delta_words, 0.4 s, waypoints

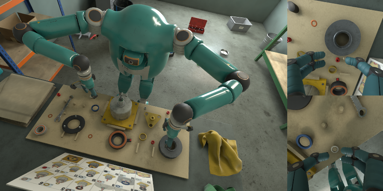R -222 714 498, 0 100 0, -68 0 73, 26, tips 0 -22 129, 12 21 131, -12 21 130. L 190 673 249, 0 100 0, -12 0 -99, 45, tips 0 32 130, 12 -30 130, -12 -30 130. Base. Camera 766, 10 81 58, 99 -12 0

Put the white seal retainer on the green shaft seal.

R right 1 down 28 tipaway 0 open 1t500500500i500500500m500500500 L right 0 tipaway 0 open 1t500500500i500500500m500500500 B500500500
